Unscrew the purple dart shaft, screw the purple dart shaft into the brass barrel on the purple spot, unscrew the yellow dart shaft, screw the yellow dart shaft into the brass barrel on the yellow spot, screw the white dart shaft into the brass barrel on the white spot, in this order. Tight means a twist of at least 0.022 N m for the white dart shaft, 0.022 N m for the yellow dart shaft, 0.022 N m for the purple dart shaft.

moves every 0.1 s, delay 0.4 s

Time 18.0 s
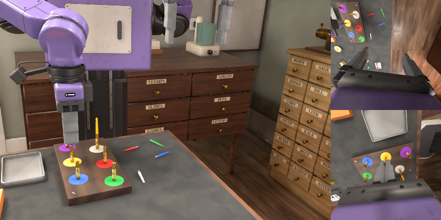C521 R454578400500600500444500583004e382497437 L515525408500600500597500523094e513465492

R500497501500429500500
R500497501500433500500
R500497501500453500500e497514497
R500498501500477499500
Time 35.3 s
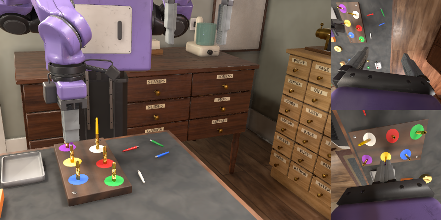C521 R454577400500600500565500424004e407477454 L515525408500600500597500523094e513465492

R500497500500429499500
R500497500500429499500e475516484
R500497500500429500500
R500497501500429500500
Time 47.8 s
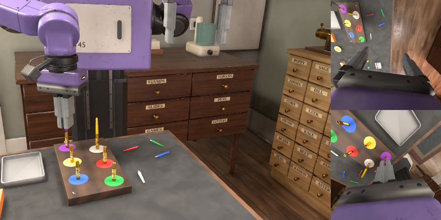C521 R446577416501600500409501541004e368500438 L515525408500600500597500523094e513465492

R500502502500572500500e513477510
R500502502501572500500
R501502502501571500500
R501502502501571500500e521475514
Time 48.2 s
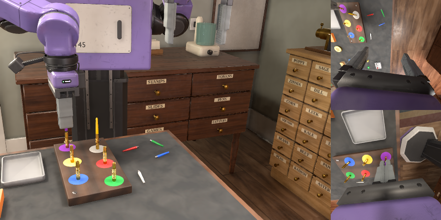C521 R446577416500600500465501594004e371494440 L515525408500600500597500523094e513465492

R501502501501572500500
R501502501501572500500e523478517
R501502501501572500500
R501502501501572500500e526480519
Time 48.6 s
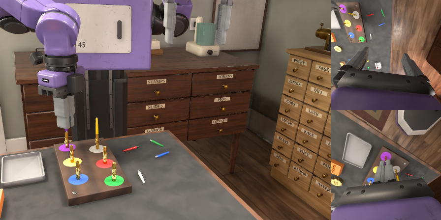C521 R446577416500600499551500586004e376485444 L515525408500600500597500523094e513465492

R501501501500572500500
R501501501500572500500e529483521
R501501501500568500500
R501499501500547500500
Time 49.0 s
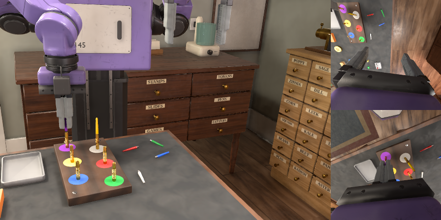C521 R446577416500600500600500503004e387474452 L515525408500600500597500523094e513465492

R501498501500523500500
R501497501
hold
hold
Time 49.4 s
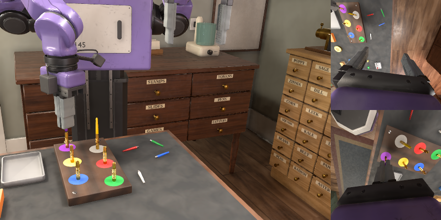C521 R446577416500600500571500429004e397469458 L515525408500600500597500523094e513465492

hold
R501497501500500500512
hold
hold
hold
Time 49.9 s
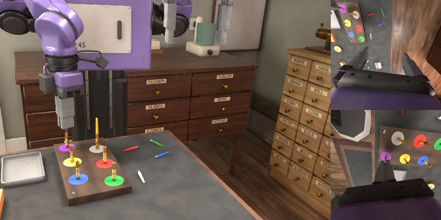C521 R446577416500600500567500425004e398469459 L515525408500600500597500523094e513465492

R499501499500495500500
R499502500500475500500 L500500500
R500503500500451500500e478512482
R500504501500435500500
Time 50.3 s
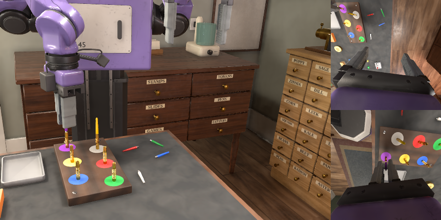C521 R447576417500600500567500425016e397468459 L515525408500600500597500523094e513465492

R499504500500430500500
R499503500500429500500e472521477
R500501500500429500500
R500500500500429500500
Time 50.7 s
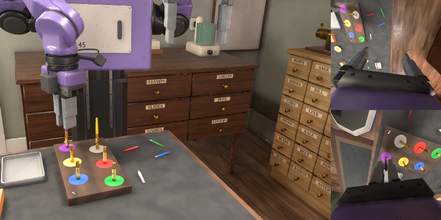C521 R447576417500600500584500446016e394470457 L515525408500600500597500523094e513465492

R500500500500429500500e477525482
R500500500500429500500
R500500499500429500500e480527484
R500500500500429500500
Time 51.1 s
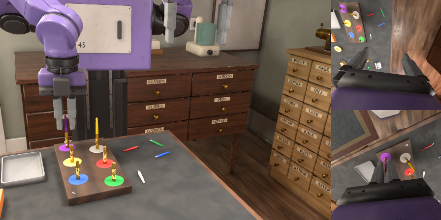C521 R447577417500600500591500542016e381479447 L515525408500600500597500523094e513465492

R500500500500429500500e485526488
R500500500500429500500
R500500500500429500500e488526490
R500500500500429500500
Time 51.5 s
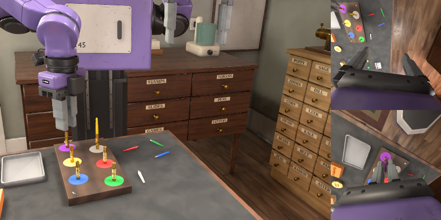C521 R447577416500600500524500597016e374488442 L515525408500600500597500523094e513464492

R500501500500429500500e490525492
R500501500500429500500
R500501500499429500500e492524494
R500500501500429499500
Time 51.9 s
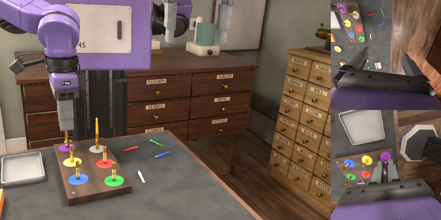C521 R447577416500600500439500579016e369498438 L515525408500600500597500523094e513465492

R500500501500429499500e493522496
R500500500500429500500
R500500500500428500500e497523496
R500500500500429500500
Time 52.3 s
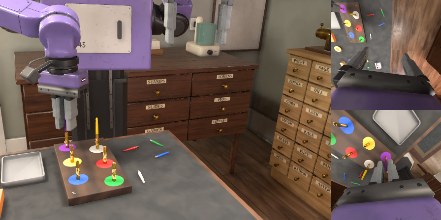C521 R446577416500600500401500513016e367504437 L515525408500600500597500523094e513465492

R500500500500433500484
R500500500500454500500
R500500500500477500500
Re498505500
